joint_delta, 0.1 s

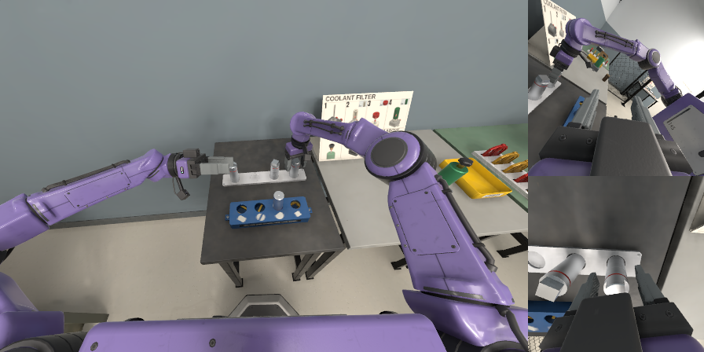R joints 106 6 36 50 -18 -77 28, 649 -149 70, 0 0 -100, 31 -95 0, 66. L joints 92 67 76 109 23 -58 -59, 472 96 269, -1 -100 0, -85 1 52, 60. Torso joints 776. Camera 127 -1 637, 63 -1 -77, -2 -100 0

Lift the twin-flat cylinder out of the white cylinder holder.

R502500498503500502505460
